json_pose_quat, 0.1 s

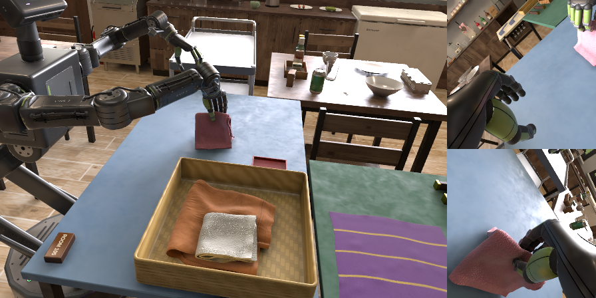R 580 120 103, 20 4 -98, -14 99 1, 7, tips 16 39 122, 20 62 125, 4 62 124, -13 58 122, -27 59 109. L 433 397 180, 20 -2 -98, -97 13 -20, 51, tips 15 -14 124, 21 -79 125, 4 -80 125, -13 -81 121, -28 -83 109. Base. Camera 741 -1005 667, -9 85 -52, 99 13 5
{"right": {"position": [0.580, 0.120, 0.103], "rotation": [0.101, -0.069, 0.992, 0.014], "gripper": 0.007, "thumb": [0.016, 0.039, 0.122], "index": [0.020, 0.062, 0.125], "middle": [0.004, 0.062, 0.124], "ring": [-0.013, 0.058, 0.122], "little": [-0.027, 0.059, 0.109]}, "left": {"position": [0.433, 0.397, 0.180], "rotation": [0.069, -0.654, 0.750, -0.073], "gripper": 0.051, "thumb": [0.015, -0.014, 0.124], "index": [0.021, -0.079, 0.125], "middle": [0.004, -0.080, 0.125], "ring": [-0.013, -0.081, 0.121], "little": [-0.028, -0.083, 0.109]}, "base": [0.000, 0.000, 0.000]}

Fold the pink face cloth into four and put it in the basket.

{"right": {"position": [0.581, 0.120, 0.127], "rotation": [0.095, -0.062, 0.993, 0.016], "gripper": 0.000, "thumb": [0.017, 0.050, 0.118], "index": [0.020, 0.053, 0.122], "middle": [0.004, 0.058, 0.124]}, "left": {"position": [0.433, 0.397, 0.179], "middle": [0.004, -0.079, 0.125], "little": [-0.028, -0.082, 0.109]}}
